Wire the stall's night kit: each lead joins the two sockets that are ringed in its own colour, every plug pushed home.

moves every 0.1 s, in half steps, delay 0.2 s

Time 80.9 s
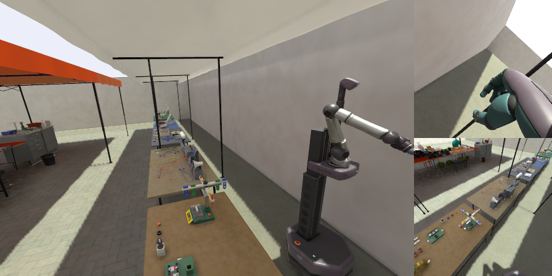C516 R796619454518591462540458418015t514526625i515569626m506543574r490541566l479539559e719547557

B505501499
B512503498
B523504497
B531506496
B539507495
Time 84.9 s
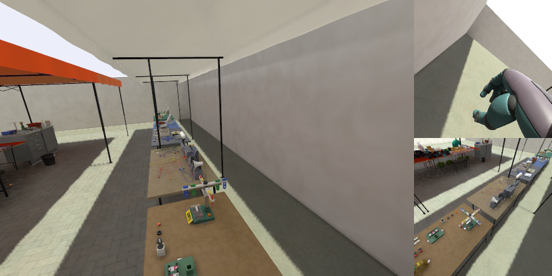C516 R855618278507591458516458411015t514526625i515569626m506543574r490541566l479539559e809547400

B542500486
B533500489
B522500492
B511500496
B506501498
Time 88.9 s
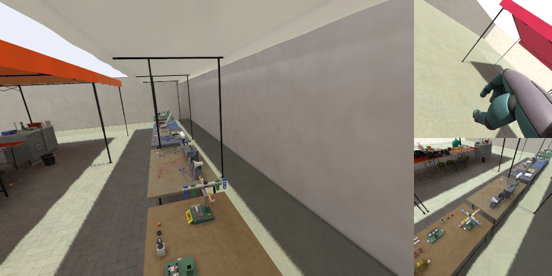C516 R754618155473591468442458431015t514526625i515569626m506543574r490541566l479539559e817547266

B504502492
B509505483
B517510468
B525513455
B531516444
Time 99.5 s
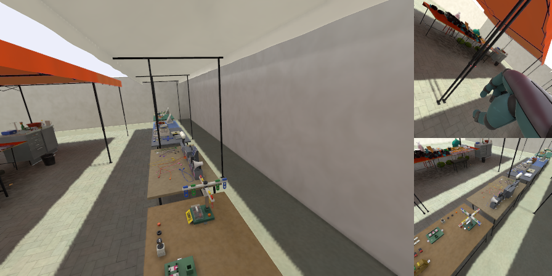C516 R318618208465591525426458552015t514526625i515569626m506543574r490541566l479539559e436547154

B565495417
B563496419
B561496421
B559496424
B556496428
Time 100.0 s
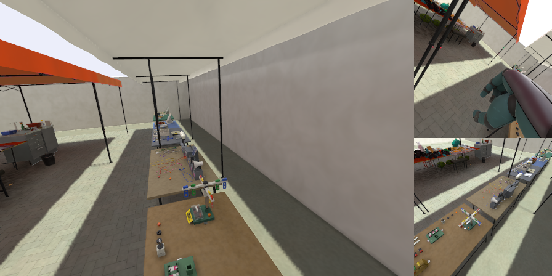C516 R321618259475591534445458572015t514526625i515569626m506543574r490541566l479539559e417547172

B553497433
B549498437
B545498441
B541498446
B537498452
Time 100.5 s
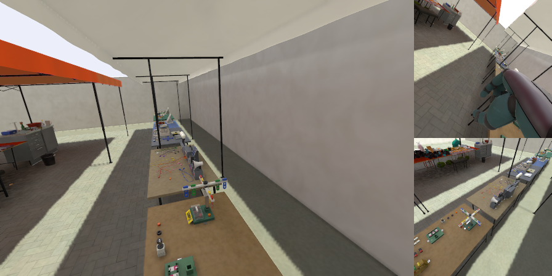C516 R335618299484591539465458584015t514526625i515569626m506543574r490541566l479539559e406547191

B533499459
B528499465
B523500471
B517500477
B512500484
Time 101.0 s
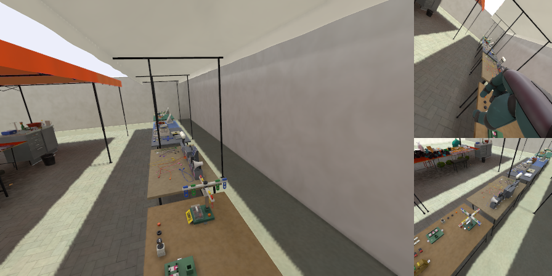C516 R350618322491591541479458588015t514526625i515569626m506543574r490541566l479539559e401547204

B507500491
hold
hold
hold
hold
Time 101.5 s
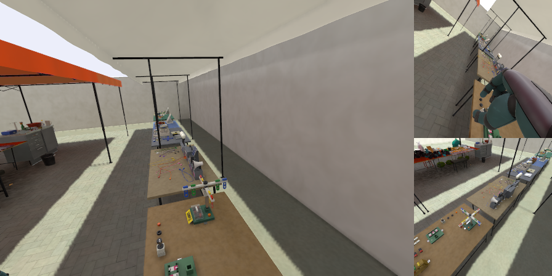C516 R354618327492591542483458589015t514526625i515569626m506543574r490541566l479539559e401547209

hold
hold
B504500500
B510501500
B517501499
B523502499
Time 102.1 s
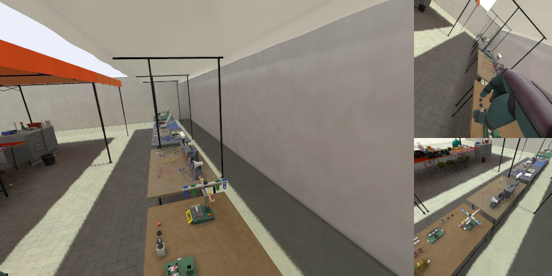C516 R354618327492590542483457589015t514526625i515569626m506543574r490541566l479539559e400547209

B528502499
B533503499
B539503499
B544503499
B548503499
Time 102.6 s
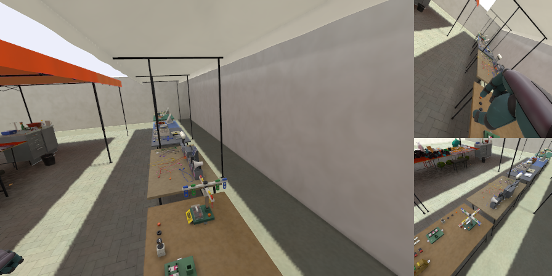C516 R350618341492591542483458589015t514526625i515569626m506543574r490541566l479539559e397547221

B553504499
B557505499
B561505498
B564504498
B567505498
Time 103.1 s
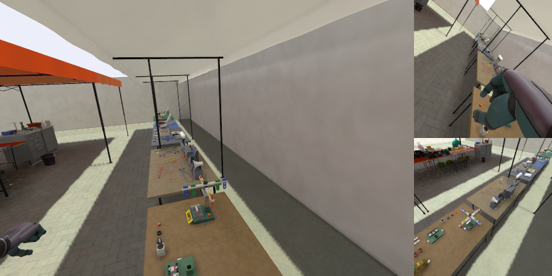C516 R342618368493591542484458589015t514526625i515569626m506543574r490541566l479539559e389547247

B569505498
B571505498
B573505498
B574506498
B575506498
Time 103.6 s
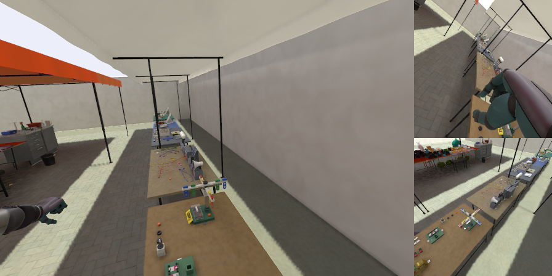C516 R333618404493591542484458589015t514526625i515569626m506543574r490541566l479539559e379547281

B575506498
B575506498
B573505498
B572505499
B570505499
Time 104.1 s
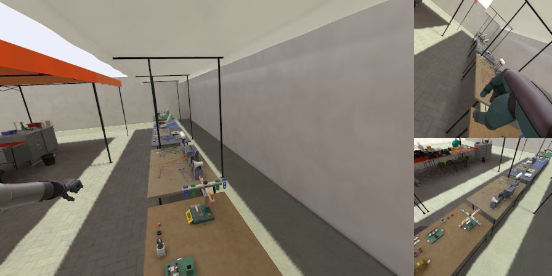C516 R323618443493591542485458589015t514526625i515569626m506543574r490541566l479539559e368547320

B569505498
B566505498
B562505498
B558505498
B555504498
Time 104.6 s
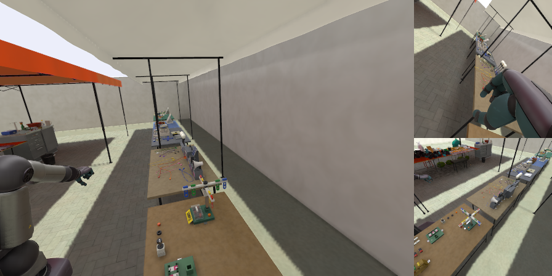C516 R314618479493591542485458589015t514526625i515569626m506543574r490541566l479539559e358547356

B551504499
B546503499
B541503499
B536503499
B531502499
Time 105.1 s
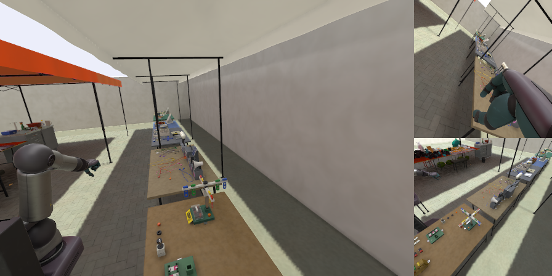C516 R308618505494591542486458590015t514526625i515569626m506543574r490541566l479539559e351547383

B525502500
B519501500
B513501500
B507501499
B503501500
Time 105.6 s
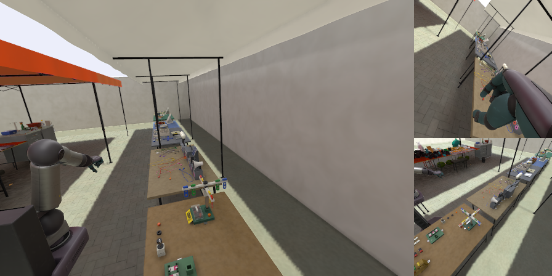C516 R304618519494591542486458590015t514526625i515569626m506543574r490541566l479539559e347547398

B505501500
B510501500
B517502499
B523503499
B529504498
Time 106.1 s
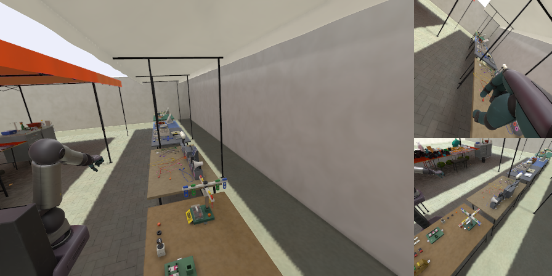C516 R304618522494591542486457589015t514526625i515569626m506543574r490541566l479539559e346547402

B535504498
B540505498
B544506499
B548507498
B553507498
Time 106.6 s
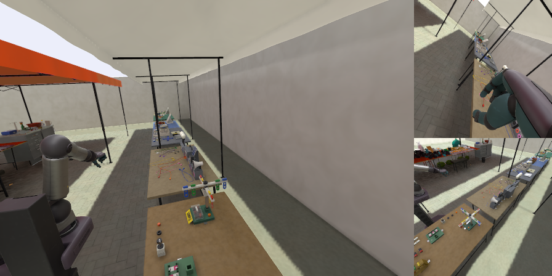C516 R299618539494591542487458590015t514526625i515569626m506543574r490541566l479539559e341547417

B557508497
B561508497
B564508497
B567509497
B570510497
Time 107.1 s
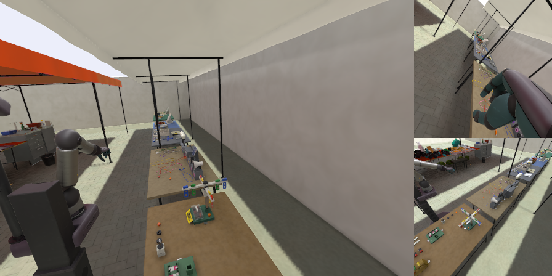C516 R291618568494591542488458590015t514526625i515569626m506543574r490541566l479539559e332547445

B572510497
B573510497
B573510497
B574510497
B574509497
